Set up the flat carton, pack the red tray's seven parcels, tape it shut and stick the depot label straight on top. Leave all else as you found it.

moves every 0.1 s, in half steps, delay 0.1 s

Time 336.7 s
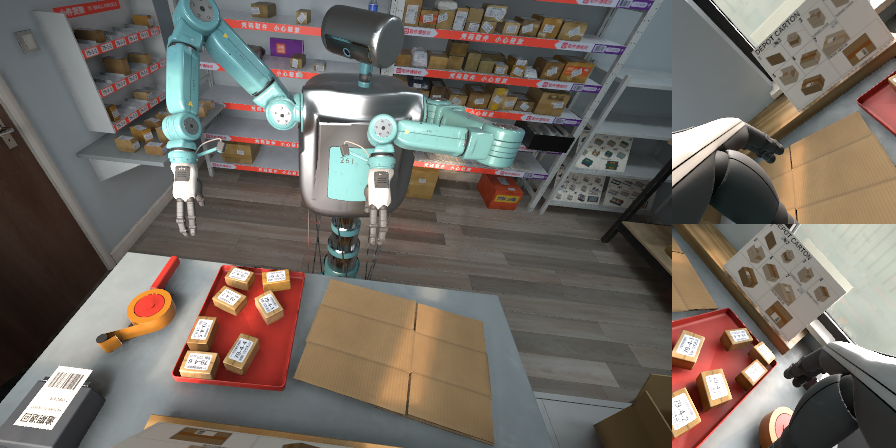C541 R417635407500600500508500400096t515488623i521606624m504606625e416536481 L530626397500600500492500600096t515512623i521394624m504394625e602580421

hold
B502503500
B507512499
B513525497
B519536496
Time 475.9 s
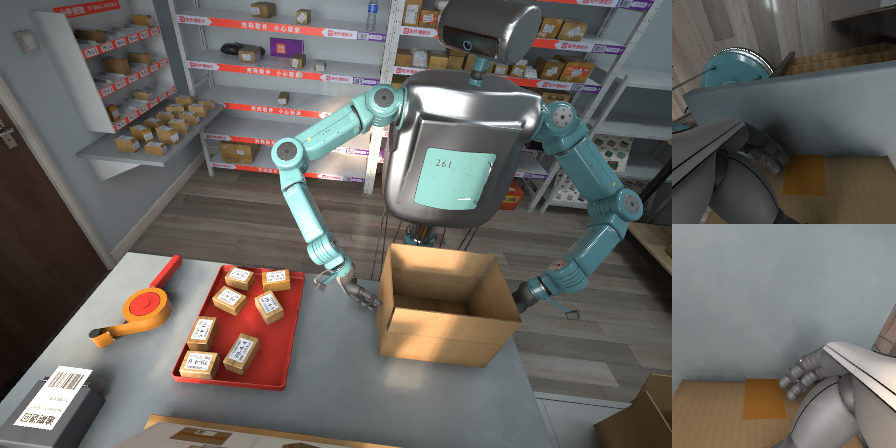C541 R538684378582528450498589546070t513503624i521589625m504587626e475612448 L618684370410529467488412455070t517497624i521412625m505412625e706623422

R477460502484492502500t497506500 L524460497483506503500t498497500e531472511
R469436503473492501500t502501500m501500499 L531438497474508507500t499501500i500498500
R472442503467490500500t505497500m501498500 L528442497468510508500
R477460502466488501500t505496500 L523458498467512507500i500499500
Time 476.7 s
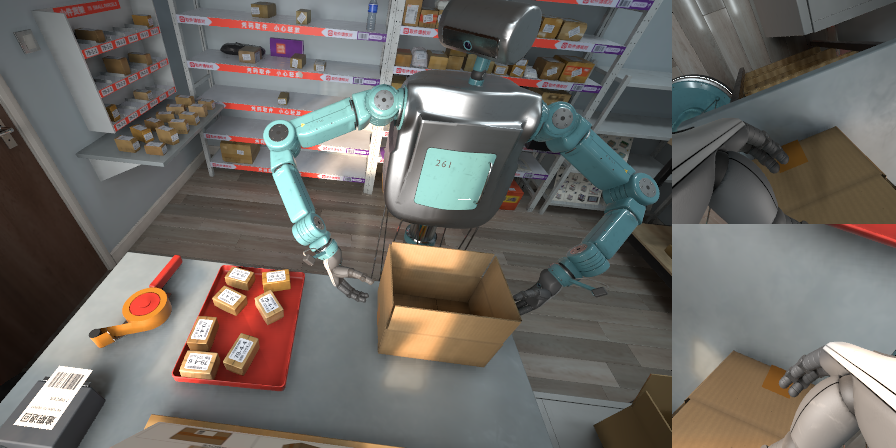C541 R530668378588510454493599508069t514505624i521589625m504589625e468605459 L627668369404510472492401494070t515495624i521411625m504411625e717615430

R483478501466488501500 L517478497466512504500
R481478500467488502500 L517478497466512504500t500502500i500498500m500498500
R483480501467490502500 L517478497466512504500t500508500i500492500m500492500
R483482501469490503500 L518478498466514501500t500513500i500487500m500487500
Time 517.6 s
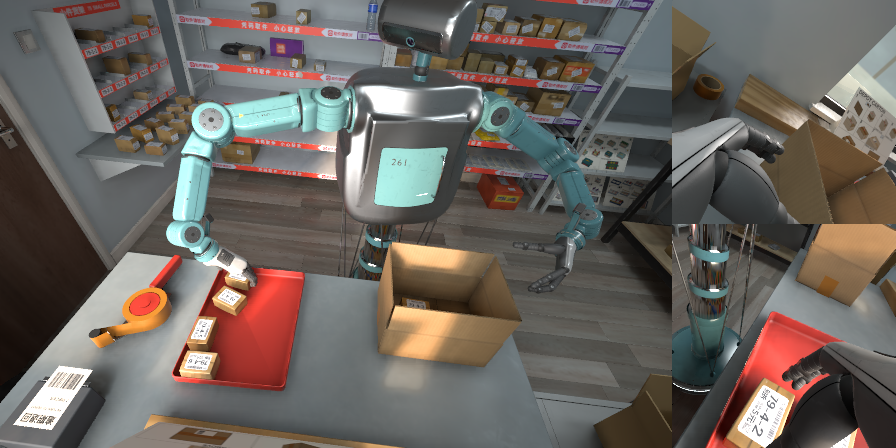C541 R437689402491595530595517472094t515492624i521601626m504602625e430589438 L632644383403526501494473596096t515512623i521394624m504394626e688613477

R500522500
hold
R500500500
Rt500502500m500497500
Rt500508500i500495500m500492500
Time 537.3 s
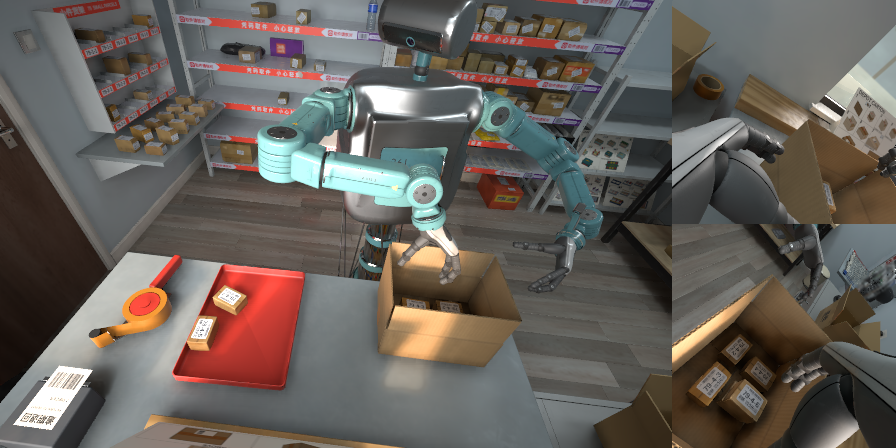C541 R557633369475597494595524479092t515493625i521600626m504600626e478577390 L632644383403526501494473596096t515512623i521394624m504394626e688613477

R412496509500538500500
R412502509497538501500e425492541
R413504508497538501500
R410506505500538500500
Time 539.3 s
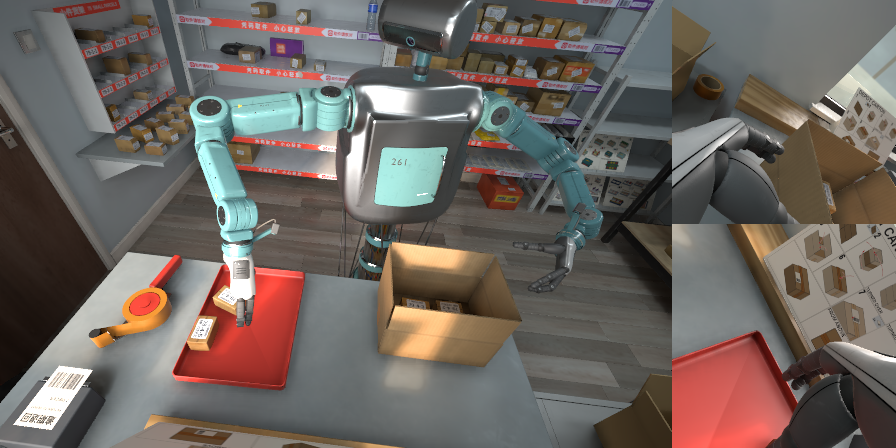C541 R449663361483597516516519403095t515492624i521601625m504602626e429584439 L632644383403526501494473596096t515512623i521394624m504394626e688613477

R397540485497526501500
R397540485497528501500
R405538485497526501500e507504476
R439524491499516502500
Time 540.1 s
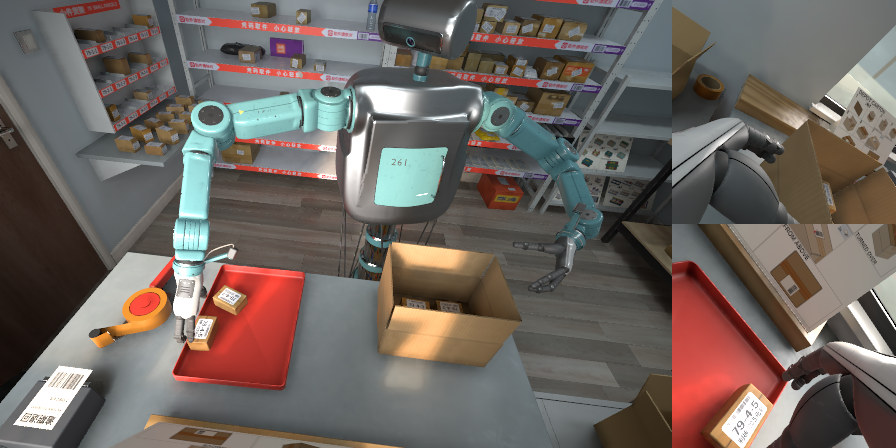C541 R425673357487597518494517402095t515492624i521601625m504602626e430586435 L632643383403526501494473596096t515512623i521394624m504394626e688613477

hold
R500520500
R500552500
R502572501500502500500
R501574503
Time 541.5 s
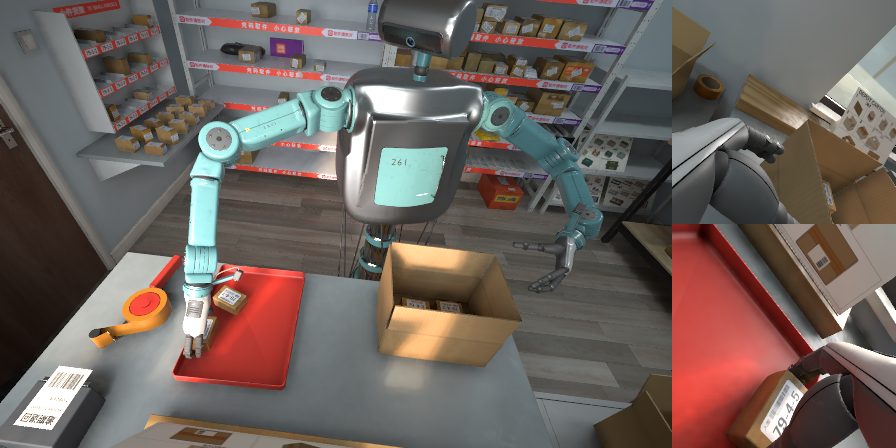C541 R425693358487597518493517402088t515495625i521597626m504599626e435594427 L632644383403526501494473596096t515512623i521394624m504394626e688613477

Rt500510500i500491500m500489500
Rt500503501i500499501m500502500
Rt500510502i499496501m500501500
Rt500516502i499493501m500499500
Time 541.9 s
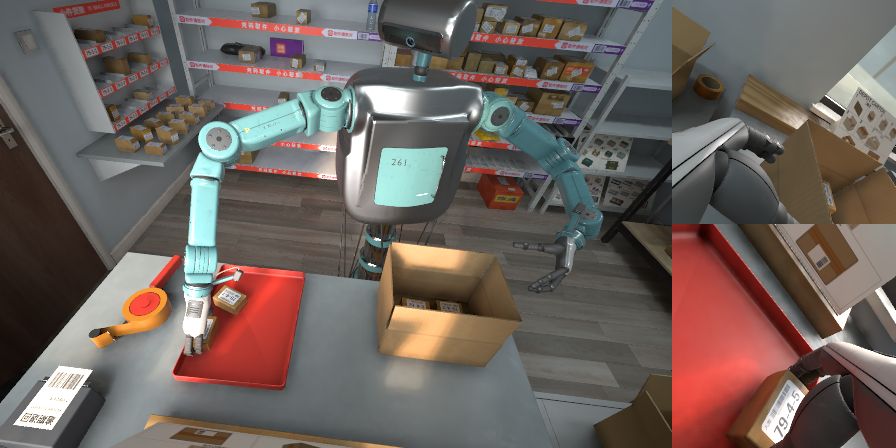C541 R425693358487597518493517402079t516500624i521593626m504593626e435594427 L632644383403526501494473596096t515512623i521394624m504394626e688613477

Rt500514501i500491501m500496500
Rt500514500i500489500m500494499
hold
hold
Rm500495500
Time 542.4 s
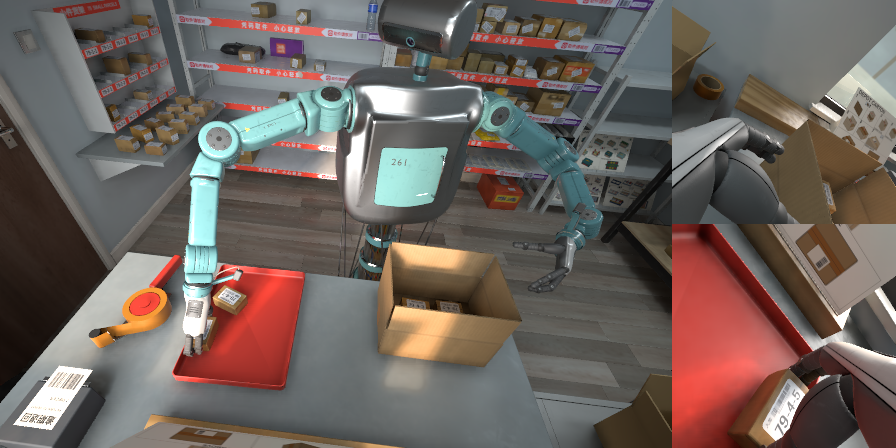C541 R425693358487597518493517402076t515502625i521593625m504594625e435594427 L632644383403526501494473596096t515512623i521394624m504394626e688613477

hold
R500474500
R500430500
R506400502
R517396504500496500500
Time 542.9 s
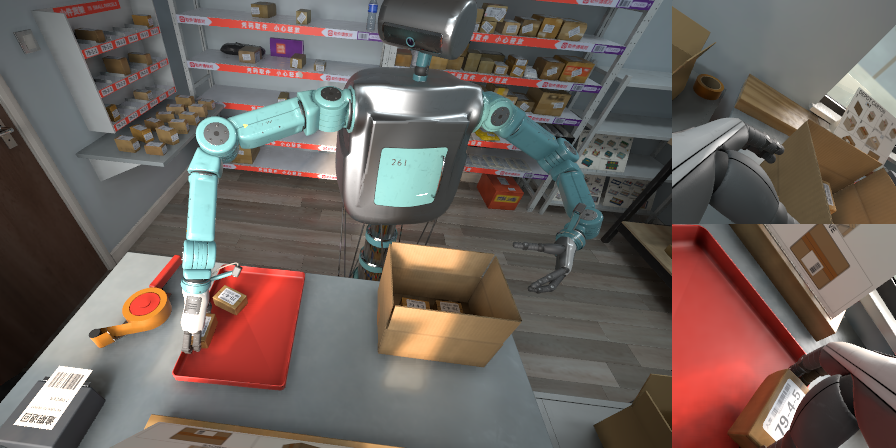C541 R425683358487597518493517402076t515502625i521593625m504594625e431589433 L632644383403526501494473596096t515512623i521394624m504394626e688613477

R534408503501488498500
R556426506501480498500
R577440510501472498500
R594450514500466500500
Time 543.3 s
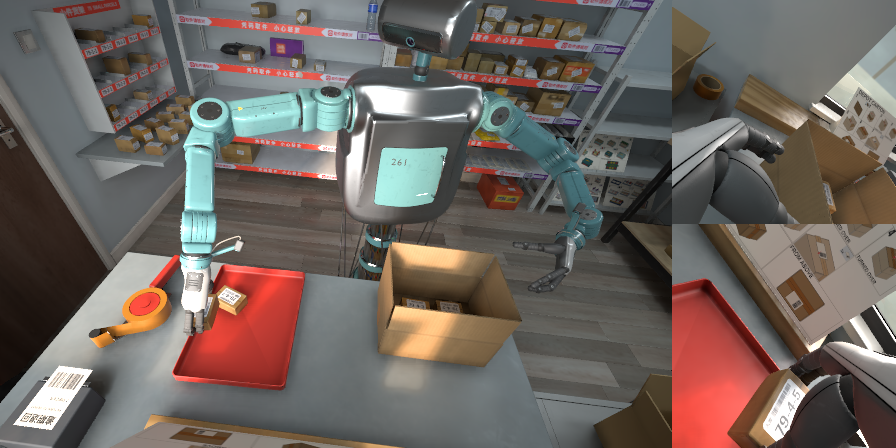C541 R434665359485598516504517402076t515502625i521593625m504594625e428584441 L632644383403526501494473596096t515512623i521394624m504394626e688613477

R603458515500462500500
R607460516501462498500
R605460515501462498500
R605460515503460499500
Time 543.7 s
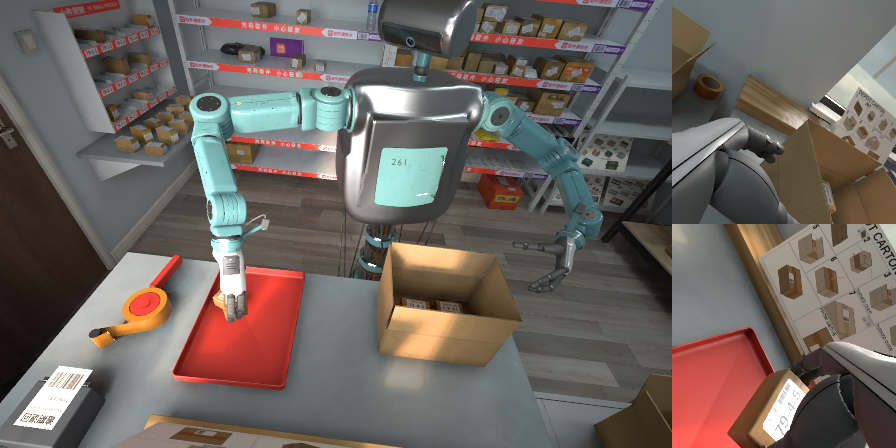C541 R453657362482598512527517405076t515502625i521593625m504594625e428583442 L632644383403526501494473596096t515512623i521394624m504394626e688613477

R607460516503460499500
R607458516501462498500
R605458515500462500500e513488463 Le500500500
R604460516500462500500
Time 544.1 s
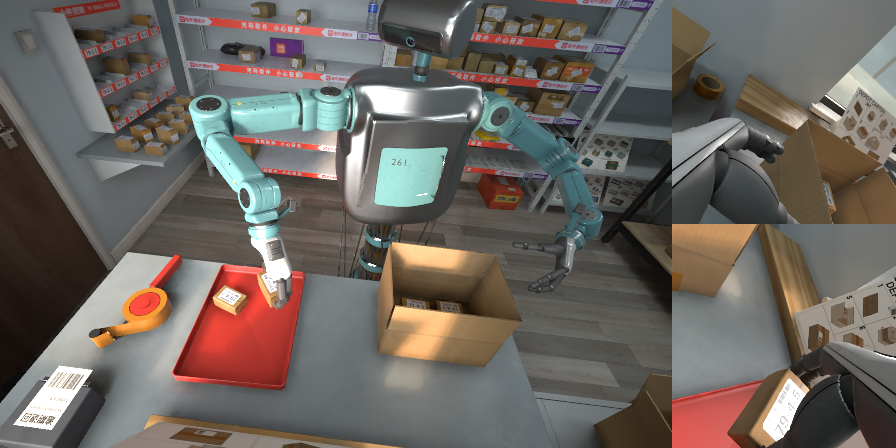C541 R478647365478597506556517419076t515502625i521593625m504594625e430582435 L632644383403526501494473596096t515512623i521394624m504394626e688613477

R603460515501462498500
R604460516501462498500t501513501
R604460513500462500500
R604462513500464500500
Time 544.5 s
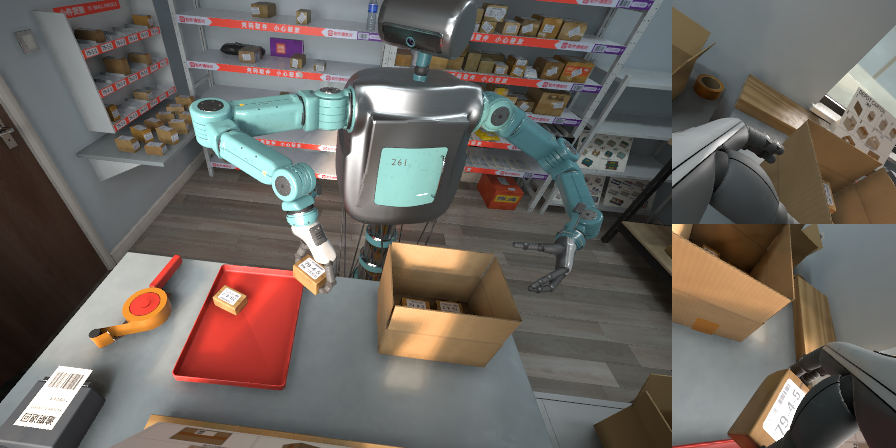C541 R500638369477597500576518438076t515502625i521593625m504594625e435580423 L632644383403526501494473596096t515512623i521394624m504394626e688613477

R606468510501464498500e549482429
R608472507501466498500e559476426
R607480501501468498500
R608486497500470500500
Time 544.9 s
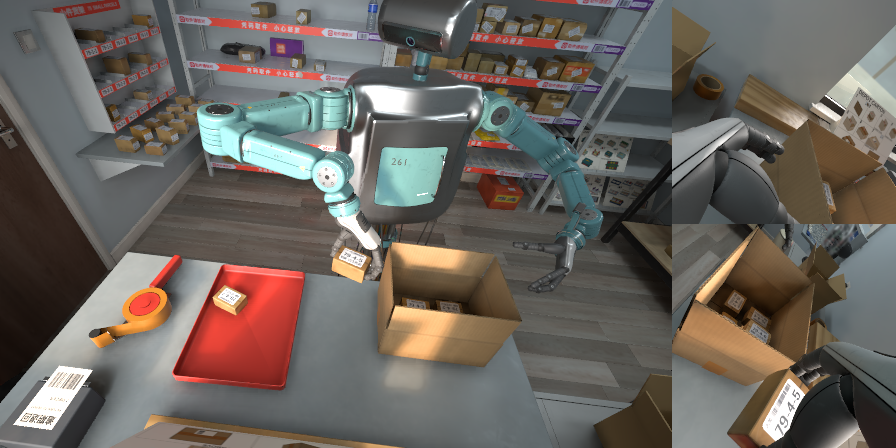C541 R520632370478597495589518457076t515502625i521593625m504594625e444576412 L632644383403526501494473596096t515512623i521394624m504394626e688613477

R610494493500472500500
R610500489499474497500
R607510487499478497500
R602520484498482499500e590504454
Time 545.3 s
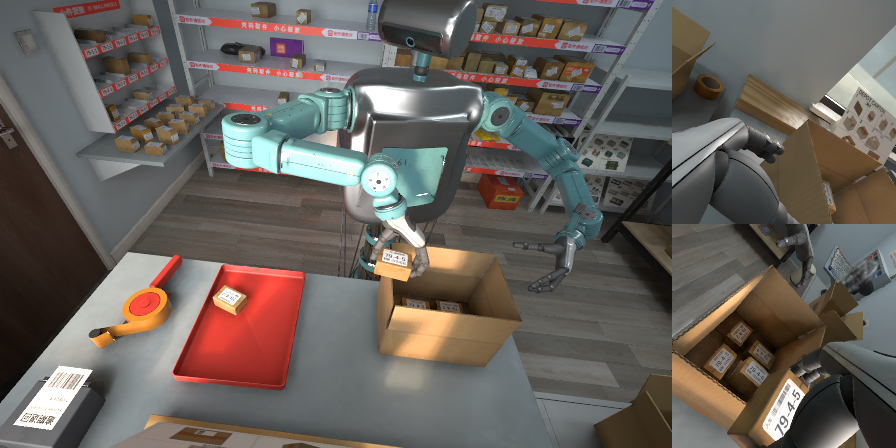C541 R544630369479597491596518477076t515502625i521593625m504594625e461575397 L632644383403526501494473596096t515512623i521394624m504394626e688613477

R599534481498486499500
R595544479498490499500
R589556477500494500500
R586562475
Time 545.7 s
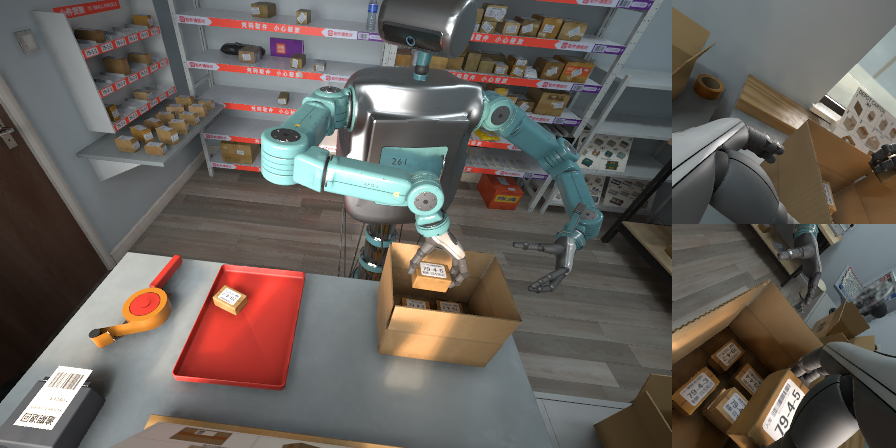C541 R568638365481597489598518489076t515502625i521593625m504594625e487580387 L632644383403526501494473596096t515512623i521394624m504394626e688613477

R583568476
R581570475
R570576477e580544505
R553586482e564548511
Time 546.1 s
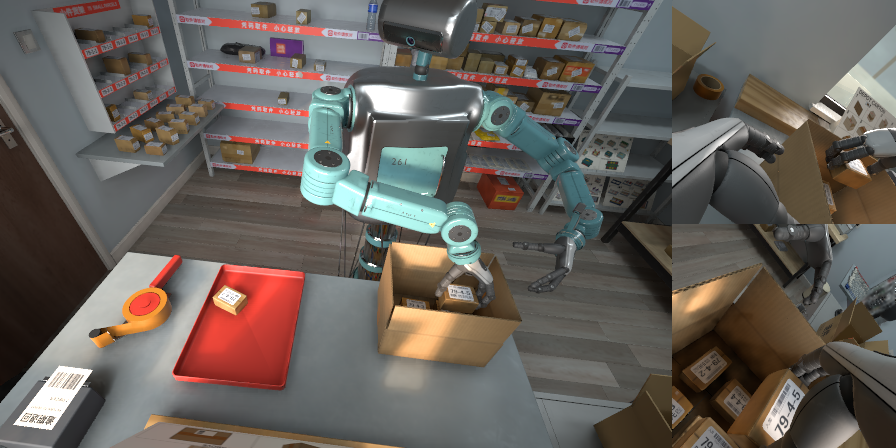C541 R586653360481598489598518489076t515502625i521593625m504594625e506590387 L632644383403526501494473596096t515512623i521394624m504394626e688613477

R529596488e549552513
R512602493
R501592496
R497572498
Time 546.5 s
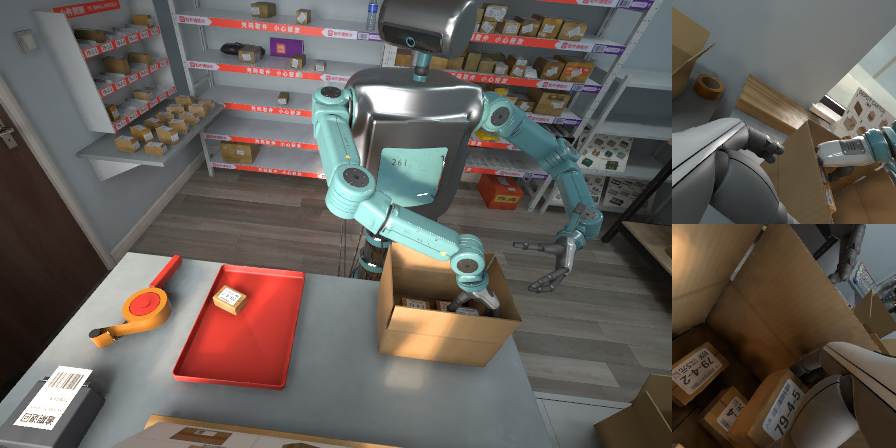C541 R592671358481598489598518489076t515502625i521593625m504594625e514599389 L632644383403526501494473596096t515512623i521394624m504394626e688613477

R497544501498500499500t501506500i500495500m500497500
R497520501t499500500i500500501m500499500
Rt500499500i500501500m500501500
Rt500499500i500502500m500502500
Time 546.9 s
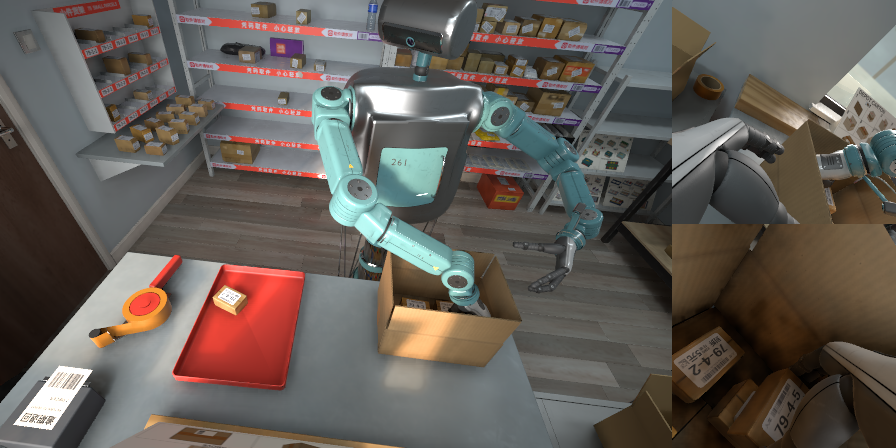C541 R592681358481598488598517489079t515501625i521594626m504594625e516605391 L632643383403526501494473596096t515512623i521394624m504394626e688613477

Rt500499500i500502499m500503500
Rt500498500i500503500m500503500
Rt500497500
Rt500498500
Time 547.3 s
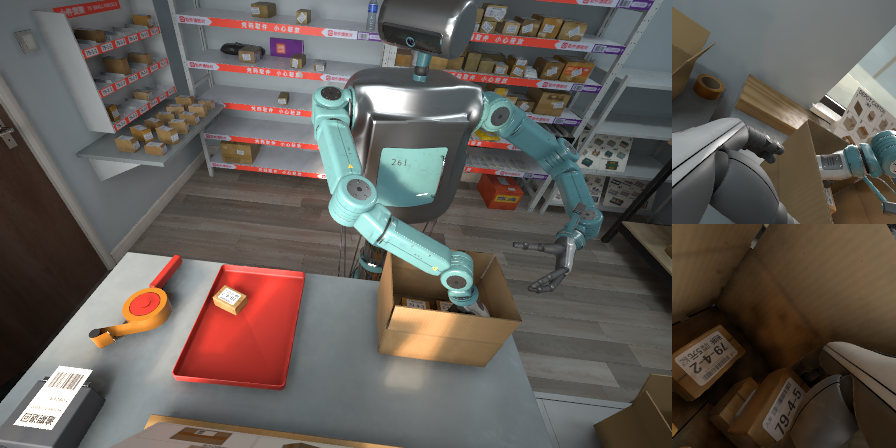C541 R592681358481598488598517489087t515496625i521598625m504598625e516605392 L632644383403526501494473596096t515512623i521394624m504394626e688613477

hold
Rt500499500
hold
Rt500499500
Rt500499500
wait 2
R501452498
R500406500e477442480
R491390503e467430478
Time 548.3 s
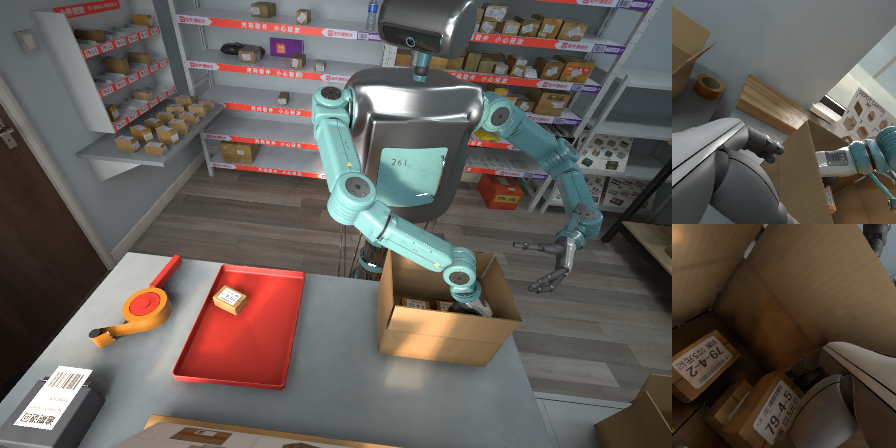C541 R592671358482598488598517489088t515495624i521598625m504598625e513599389 L632643383403526501494473596096t515512623i521394624m504394626e688613477

R478398507
R459406511
R442414519
R427422524
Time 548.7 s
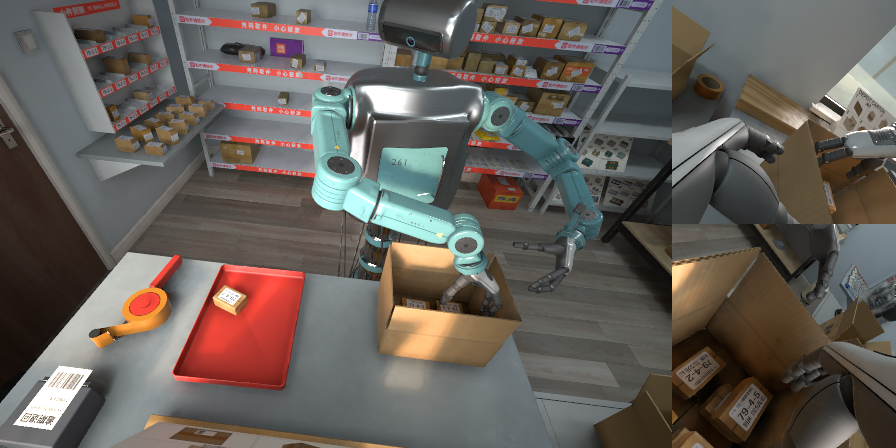C541 R586653360482597488598517489088t515495625i521598625m504598625e505590387 L632644383403526501494473596096t515512623i521394624m504394626e688613477

R421428525e410452505
R420436524503504499500e414454510
R421444522503510499500t500502500i500497500m500497500
R423458519504516498500t500505500i500495500m500495500
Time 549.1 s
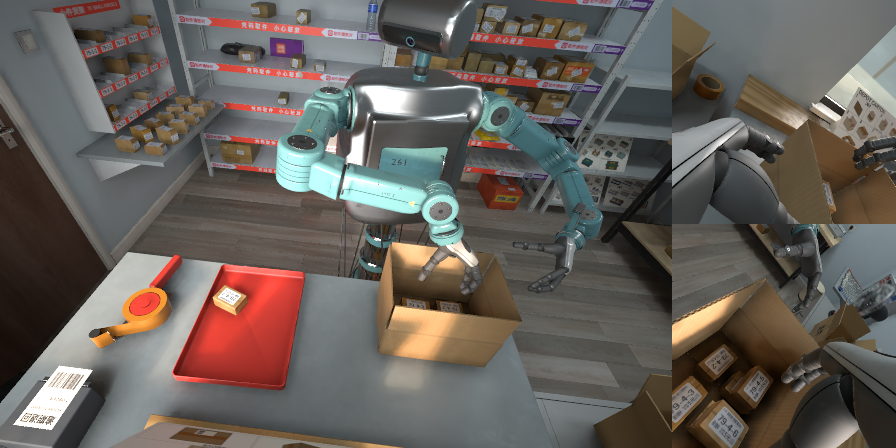C541 R569638365482598488598516487088t515495625i521598625m504598625e487580387 L632644383403526501494473596096t515512623i521394624m504394626e688613477

R424468514504522498500i500495500m500495500
R426482511505528496500t500504500i500495500m500495500
R431490507504532493500t500504500i500496500m500495500
R432498508504536493500t499500500i500499500m500499500
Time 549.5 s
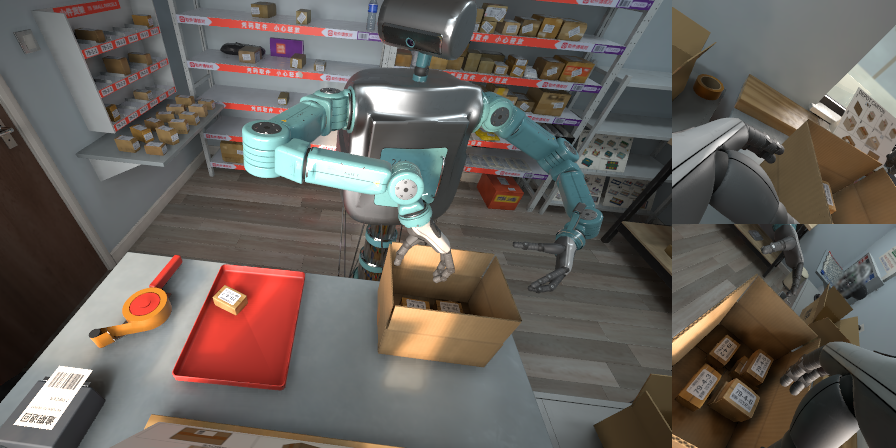C541 R551632368484599494594513467075t515501625i521591625m504591625e466576394 L632644383403526501494473596096t515512623i521394624m504394626e688613477

R431500507504538493500t500505500i500497500m500498500
R432502505504538493500t500501500i500499500
R432502505504538493500t500503500i500497500e445500543
R432502505504538493500t500509500i500493500m500496500
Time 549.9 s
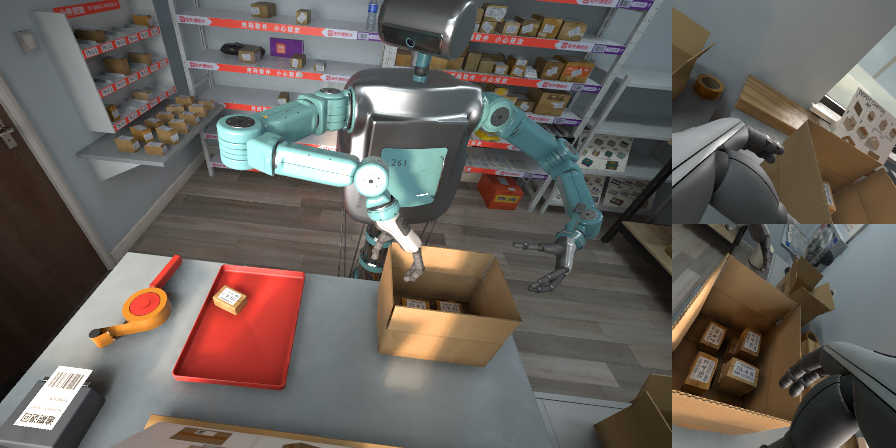C541 R539632369488599500583510445070t515504625i521589625m504589625e456578401 L632644383403526501494473596096t515512623i521394624m504394626e688613477

R431504507504538493500t500501500i500501500m500500501
R424512510506536492500i500502500m500501500
R419518511506536492500t500496500
R411526511504538493500
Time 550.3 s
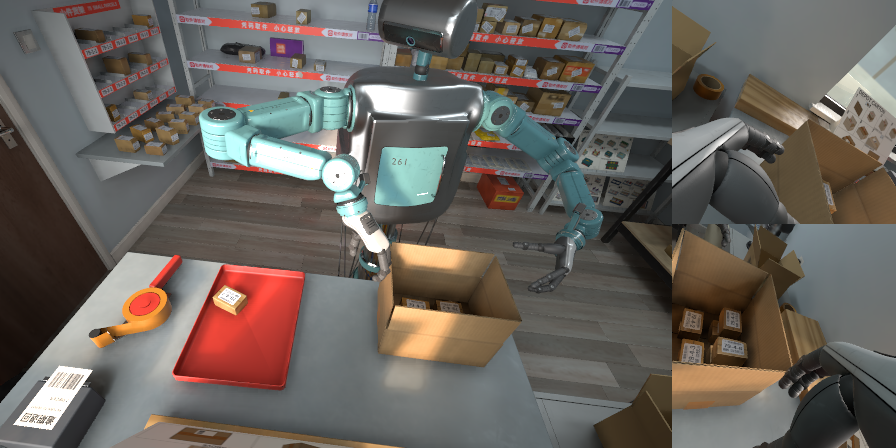C541 R521634372497600507563507423068t515506625i521589625m504589625e440580416 L632644383403526501494473596096t515512623i521394624m504394626e688613477

R405534514504538493500
R401540516504538493500
R398544516504538493500
R396546515504538493500
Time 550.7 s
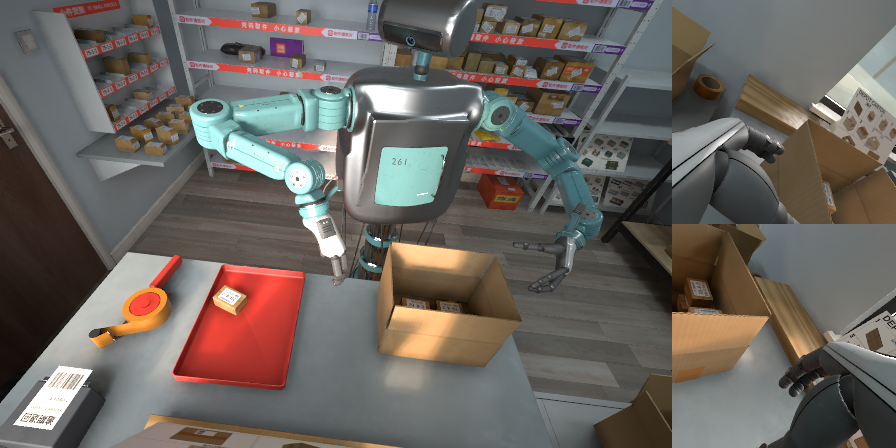C541 R503641374503600509542507410069t515505625i521589625m504589625e432582430 L632644383403526501494473596096t515512623i521394624m504394626e688613477

R396546515504538493500
R395544517504538493500
R395544517504538493500e489498572
R395546517504538493500e493502565 Le501502498
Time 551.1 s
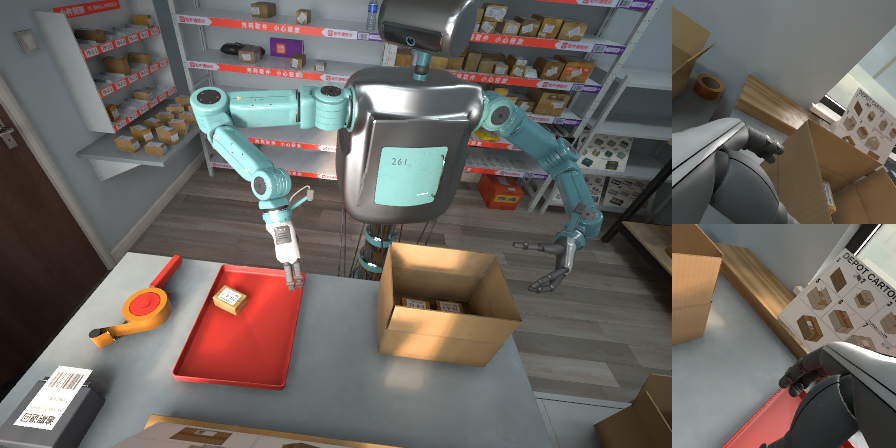C541 R481651378512599511515509402069t515505625i521589625m504589625e426582449 L632644383403526501494473596096t515512623i521394624m504394626e688613477

R395546517504538493500e497500555
R396544515504538493500e497494544
R397546518504538493500e500496533
R397546518504538493500e501498524
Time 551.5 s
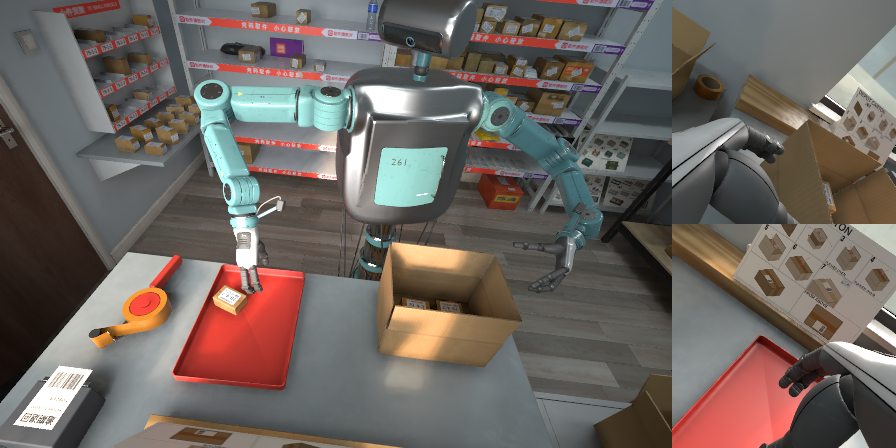C541 R456662382521597509484512402069t515505625i521589625m504589625e425581463 L632643383403526501494473596096t515512623i521394624m504394626e688613477

R395546517504538493500e500500519
R395544517504538493500e501502510
R404540515502534494500
R440526511502522497500
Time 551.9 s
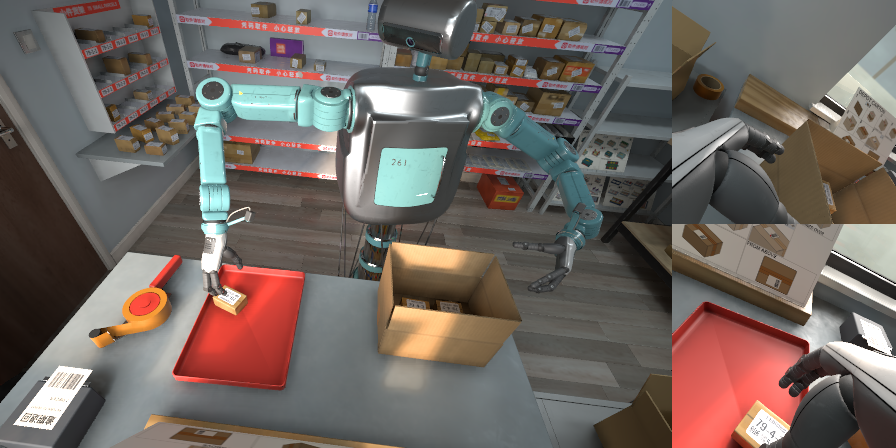C541 R437670385528596506462517409069t515505625i521589625m504589625e425581465 L632644383403526501494473596096t515512623i521394624m504394626e688613477

R478510505
hold
hold
hold
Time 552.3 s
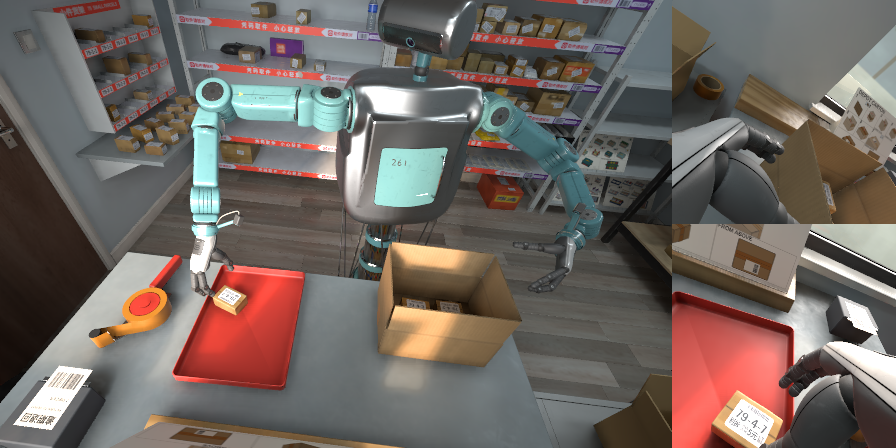C541 R432673386529596505456518412069t515505625i521589625m504589625e425581465 L632644383403526501494473596096t515512623i521394624m504394626e688613477

hold
R503534499
R503568499
R502578501
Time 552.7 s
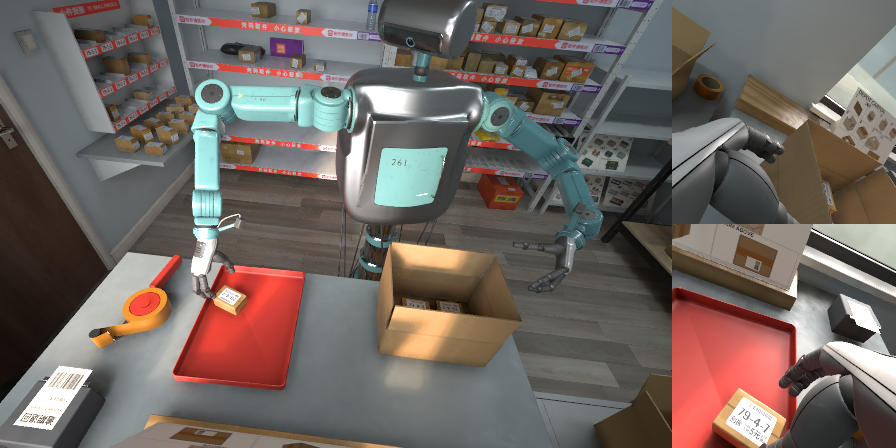C541 R432680386529596505456518412069t515505625i521589625m504589625e425583460 L632644383403526501494473596096t515512623i521394624m504394626e688613477

R499568502
R499552502
R501538503500498500500
R500520500
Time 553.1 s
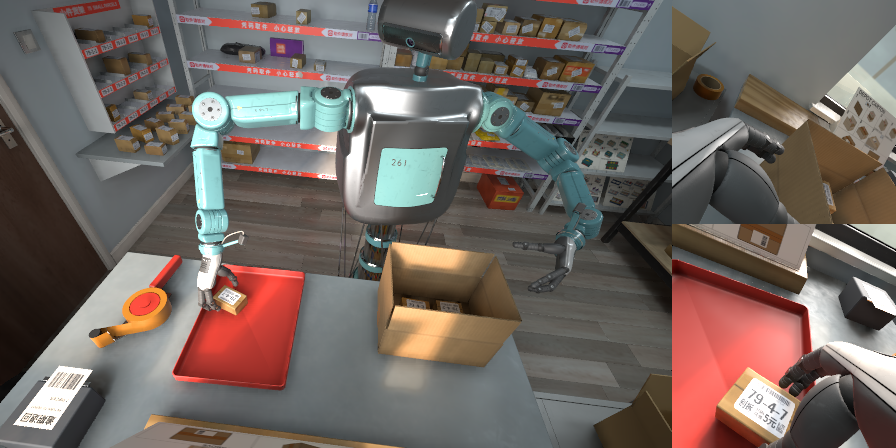C541 R432692386529595505457518412069t515505625i521589625m504589625e426586451 L632644383403526501494473596096t515512623i521394624m504394626e688613477

hold
R500500500
Rt500502500i500497500m500497500
Rt500507500i500491500m500492500
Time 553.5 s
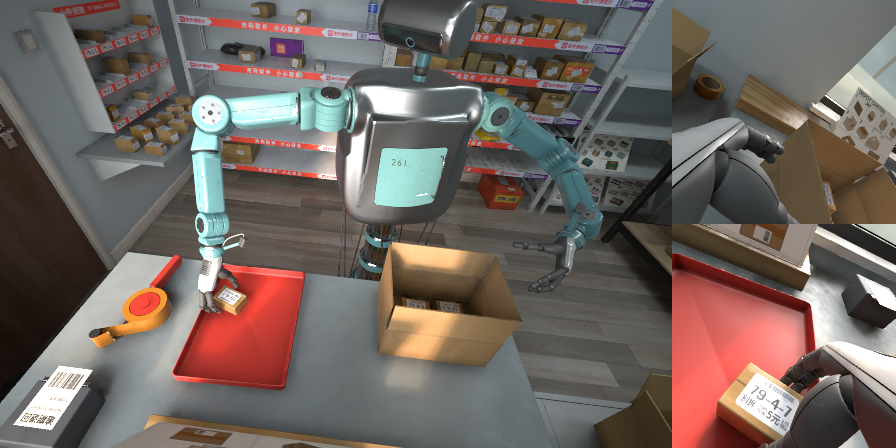C541 R432693386529595505457518411069t515505625i521588625m504589625e426586450 L632644383403526501494473596096t515512623i521394624m504394626e688613477

Rt500511500i500488500m500488500
Rt500510500i500488500m500488500
Rt500510500i500495500m500495500
Rt500501500i500499500m500501500
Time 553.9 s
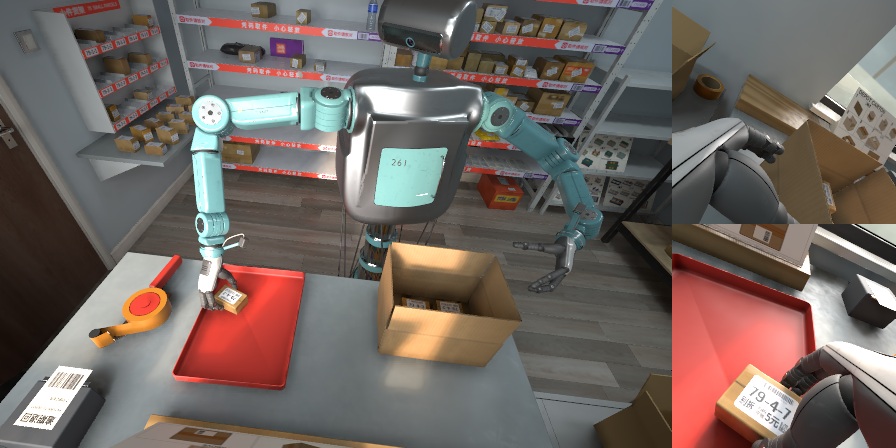C541 R432693386529595505457518411052t515512625i521578626m504579626e426586450 L632644383403526501494473596096t515512623i521394624m504394626e688613477

Rt500508499i500496499m500499499
Rt501514498i500491499m500496499
Rt501515498i500490499m500495499
Rt501516498i499488499m500493499
Rt501516498i499488498m500492499
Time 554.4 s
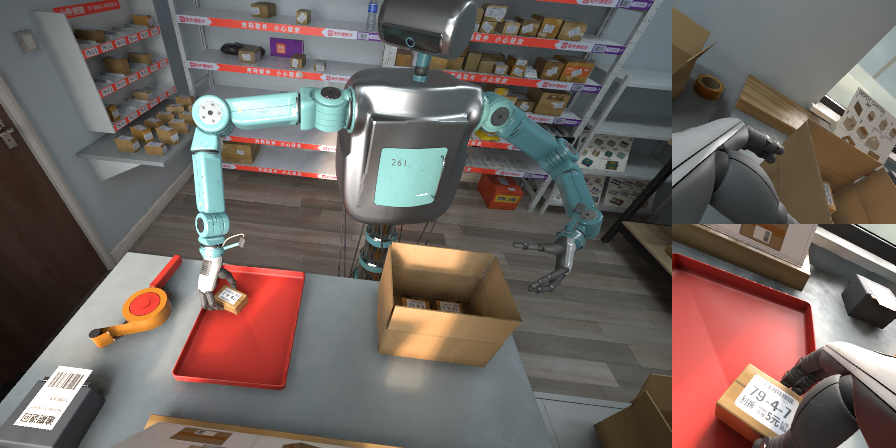C541 R432693386529595505457518411051t515514625i521578625m504580625e426586450 L632644383403526501494473596096t515512623i521394624m504394626e688613477

hold
Rm500493499
R500494500
R500456500500502500500e493480532
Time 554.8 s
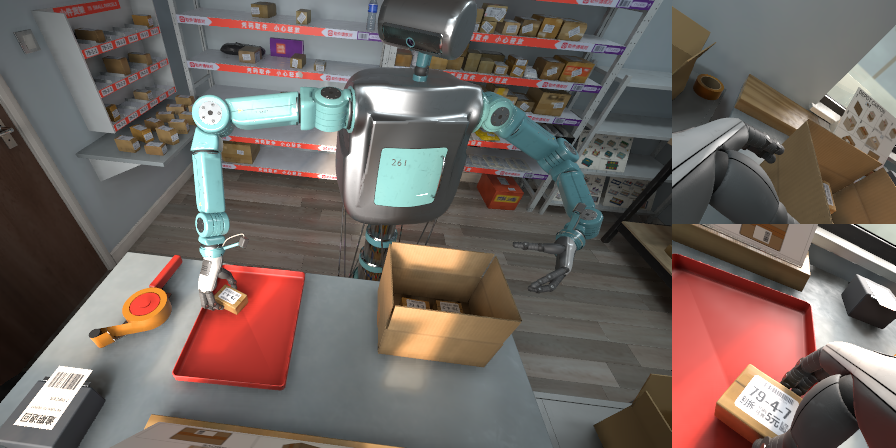C541 R432692386529595505457518411050t515513625i521578625m504578625e426586450 L632644383403526501494473596096t515512623i521394624m504394626e688613477

R500414500e493462558 Le499498502
R507396500500496500500
R519404500500490500500
R534420496500484500500
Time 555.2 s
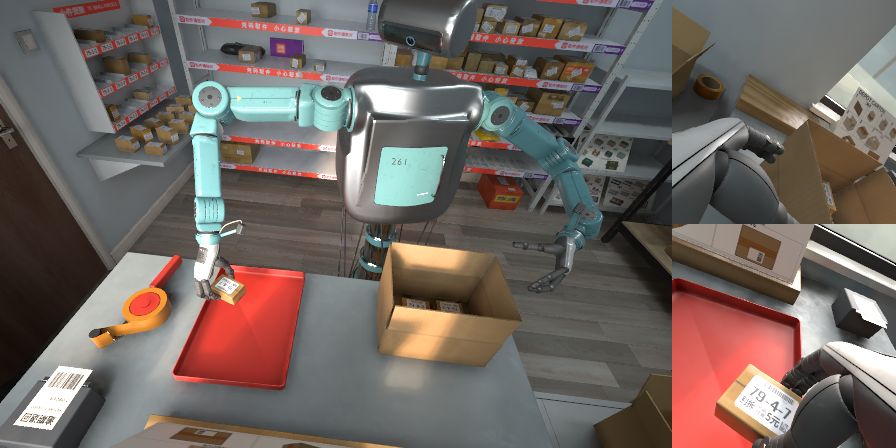C541 R432678386529596505457518411050t515513625i521578625m504578625e425580460 L632644383403526501494473596096t515512623i521394624m504394626e688613477

R548438496500476500500
R565452495501468498500
R575462495503464499500
R578468494503462499500
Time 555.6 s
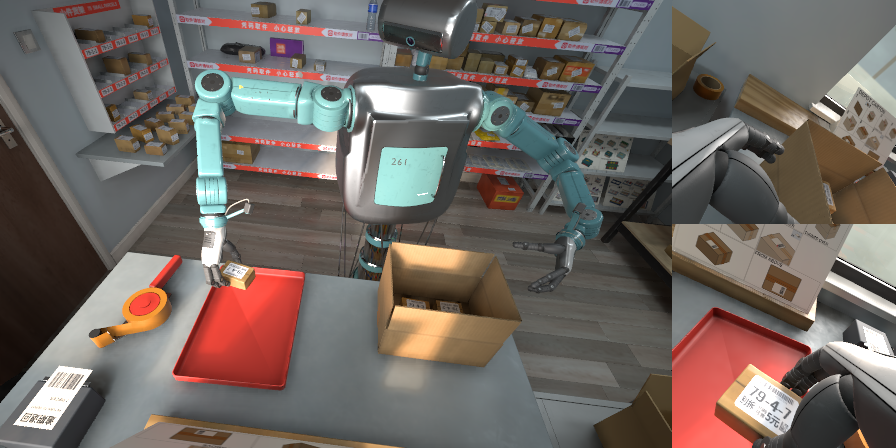C541 R444662385527596511476518405050t515513625i521578625m504578625e425576465 L632644383403526501494473596096t515512623i521394624m504394626e688613477

R580468495503462499500
R580468495502462501500
R581468494500462500500
R579468492501460498500
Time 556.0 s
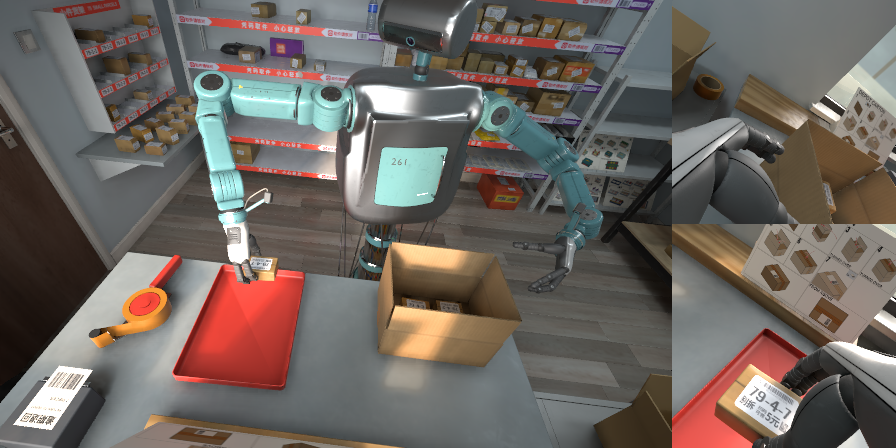C541 R459656385522596519500519402050t515513625i521578625m504578625e425577462 L632644383403526501494473596096t515512623i521394624m504394626e688613477

R578468494503460499500
R580466495502462501500
R580466495502462501500
R580466495502462501500
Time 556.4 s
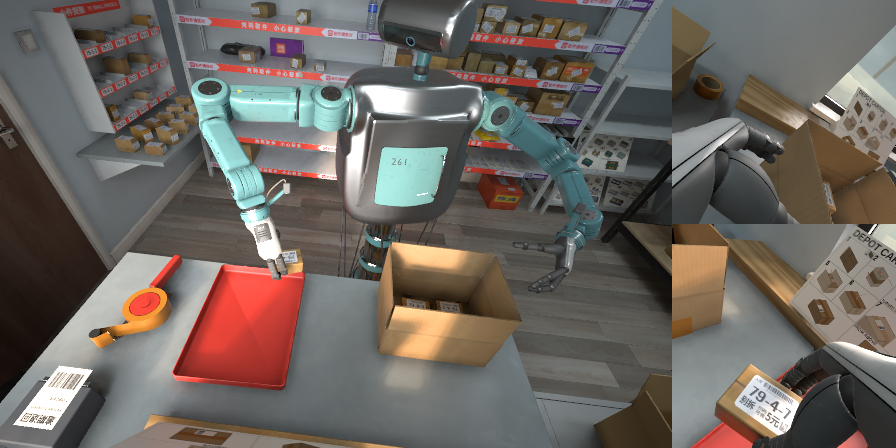C541 R478648384514596526532520407050t515513625i521578625m504578625e426580452 L632644383403526501494473596096t515512623i521394624m504394626e688613477

R580468495503462499500
R580468495503462499500
R580466495501462498500
R580466495500462500500
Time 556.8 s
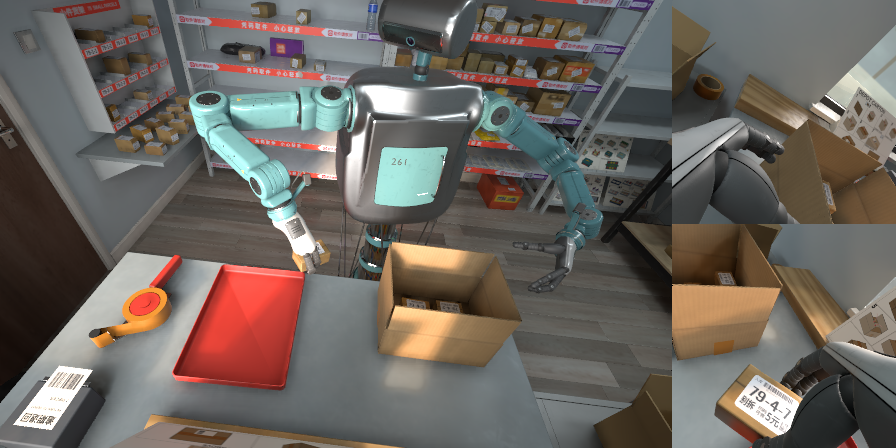C541 R495641383506595530557522420050t515513625i521578625m504578625e429583438 L632644383403526501494473596096t515512623i521394624m504394626e688613477

R580468495502462501500e529506423
R582470496503462499500
R584470496503464499500
R588474494502464501500
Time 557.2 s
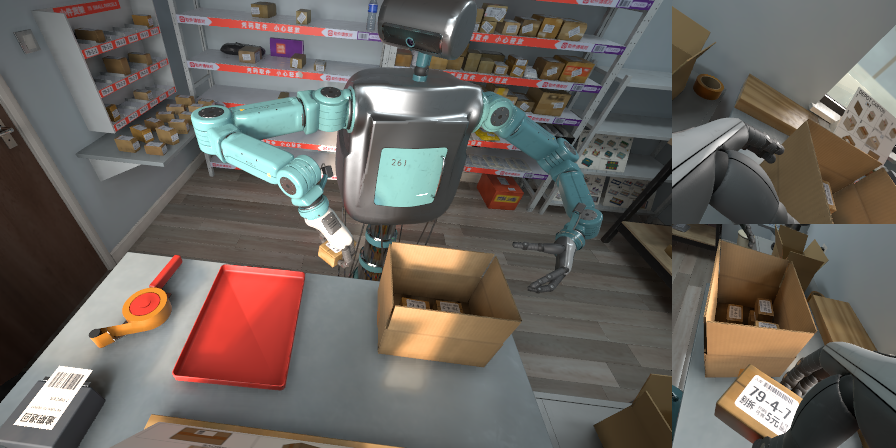C541 R512634382497595532577523440050t515513625i521578625m504578625e437585421 L632644383403526501494473596096t515512623i521394624m504394626e688613477

R592480491500464500500
R599486491501464498500
R602490491502466501500
R608496490502468501500e598498424
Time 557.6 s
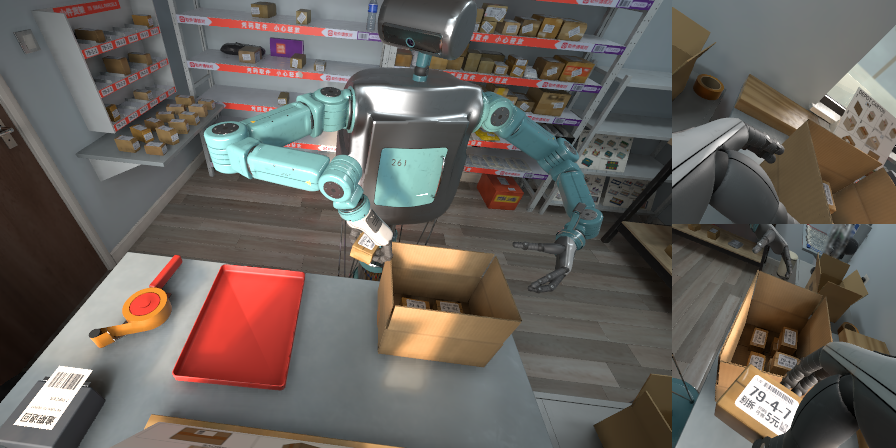C541 R532631381488594531590523463050t515513625i521578625m504578625e454586402 L632644383403526501494473596096t515512623i521394624m504394626e688613477

R608502490500470500500t500517497
R602516491498474499500
R591534493500478500500
R577552493500484500500
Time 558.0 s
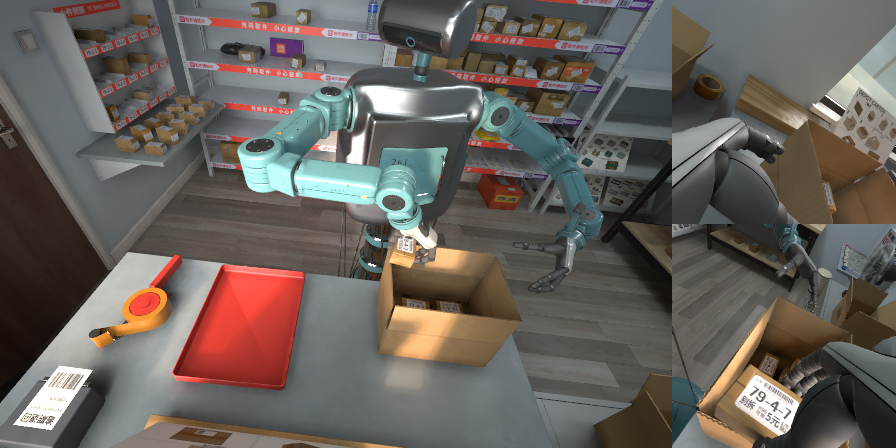C541 R552632379482594528595524481050t515513624i521577625m504578625e470586393 L632644383403526501494473596096t515512623i521394624m504394626e688613477

R565570495499490497500
R554586498
R544598498e547544498
R533604500
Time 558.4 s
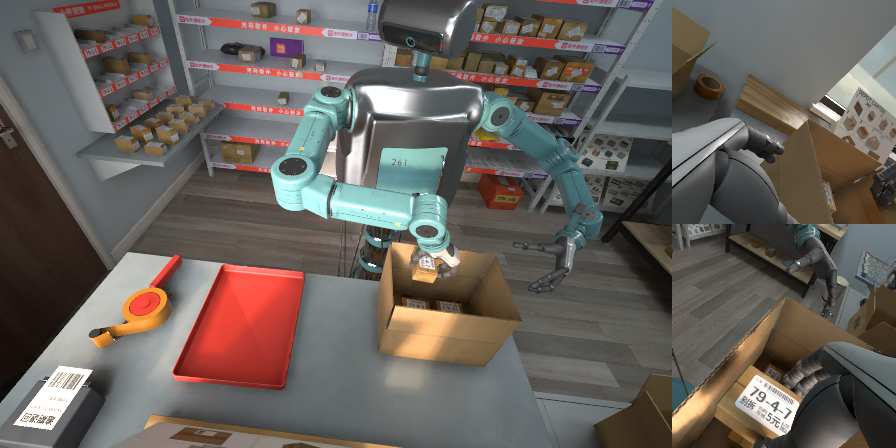C541 R566646378479594527596524489050t515513624i521577625m504578626e485594389 L632644383403526501494473596096t515512623i521394624m504394626e688613477

R522608500
R510608499498500499500
R503602499
R500580500
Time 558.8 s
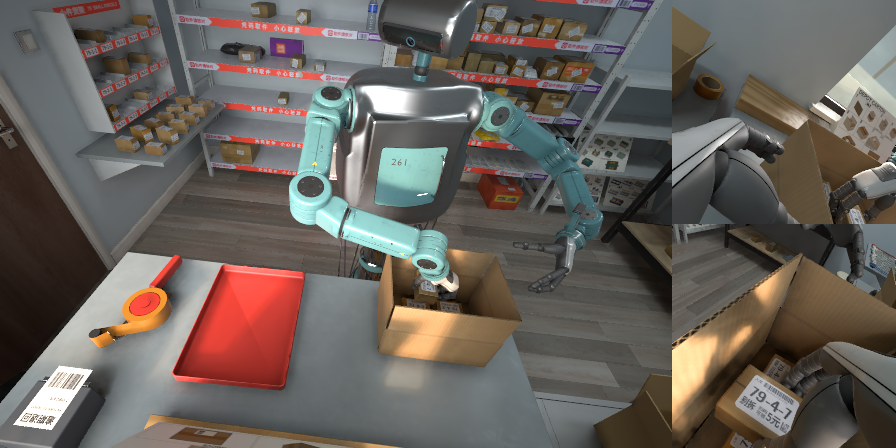C541 R572668378479594527596524489050t515513624i521577625m504578626e493605391 L632644383403526501494473596096t515512623i521394624m504394626e688613477

R500556500499500502500t500513499i500492499m501495499
R498528499t500504500i500497500m500498500
Rt500499500i500501500m500501500
Rt500499500
